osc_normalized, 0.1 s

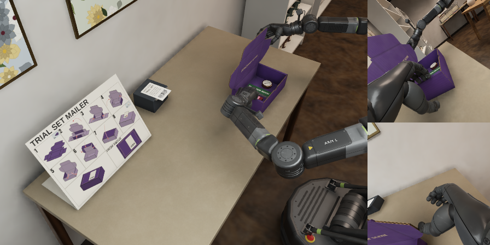R 672 -216 155, 30 81 -50, 94 -35 0, 55, tips 15 13 124, 21 82 125, 4 82 125, -12 83 121, -27 85 109. L 534 130 72, 5 -45 -89, -7 89 -45, 60, tips 15 -9 124, 21 -83 125, 4 -85 125, -13 -85 122, -27 -87 109. Base. Camera 124 1159 1089, 41 -55 -73, -80 -60 0

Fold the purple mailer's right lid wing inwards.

[-0.056, 0.006, 0.000, 0.000, 0.000, 0.000, -0.17, 0.000, 0.000, 0.000, 0.000, 0.000, 0.000, 0.000, 0.000, 0.000, 0.000, 0.000, 0.000, 0.000, 0.000, 0.000, -0.001, -0.002, 0.001, 0.000, 0.000, 0.000, 0.06, 0.000, 0.000, 0.000, 0.000, 0.000, 0.000, 0.000, 0.000, 0.000, 0.000, 0.000, 0.000, 0.000, 0.000, 0.000, 0.000, 0.000, 0.000]
